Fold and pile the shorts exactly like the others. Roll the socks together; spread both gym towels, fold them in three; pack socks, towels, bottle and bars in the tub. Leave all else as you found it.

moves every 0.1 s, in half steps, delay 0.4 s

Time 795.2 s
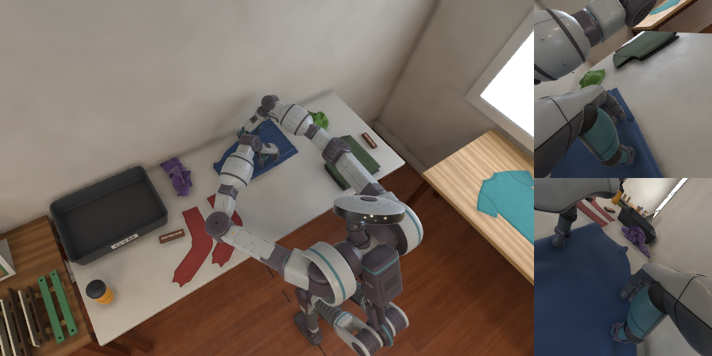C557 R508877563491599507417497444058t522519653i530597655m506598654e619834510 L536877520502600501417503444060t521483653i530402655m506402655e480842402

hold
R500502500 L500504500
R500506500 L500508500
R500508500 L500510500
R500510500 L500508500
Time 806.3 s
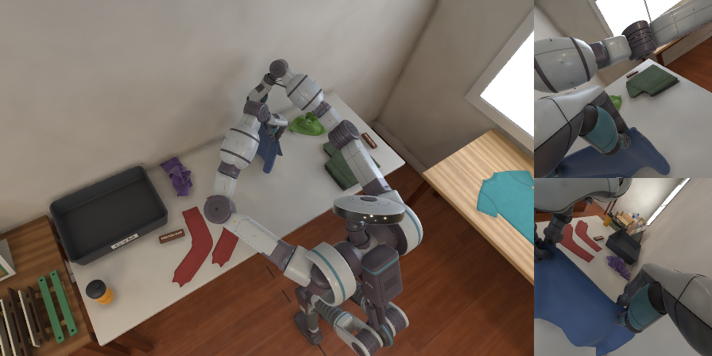C557 R513813556491599507417497444001t521540654i533561654m506562655e620801511 L541813513502600501417503444002t520460654i526438654m506437655e480809407

hold
hold
hold
R500498500
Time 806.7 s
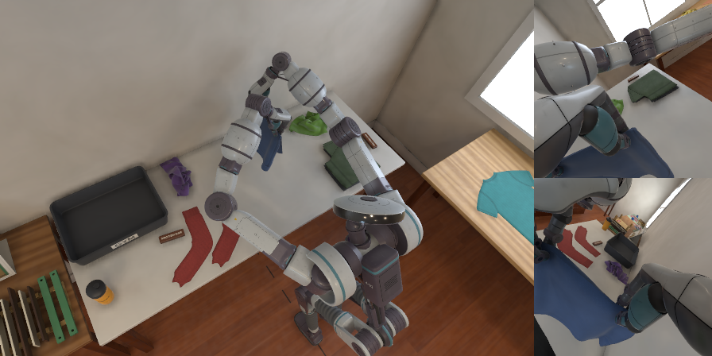C557 R514801553491599507418497444001t521540654i533561654m506562655e619795509 L543801510502600501417503444002t520460654i526438654m506437655e481803408

hold
hold
hold
hold
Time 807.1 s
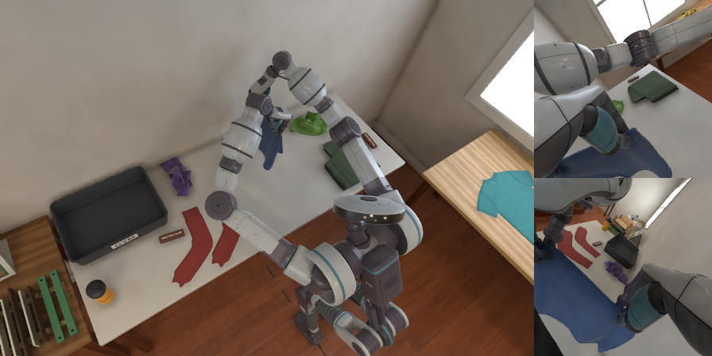C557 R514801553491599507418497444001t521540654i533561654m506562655e620795509 L543801510502600501417503444002t520460654i526438654m506437655e482803409

hold
hold
hold
hold
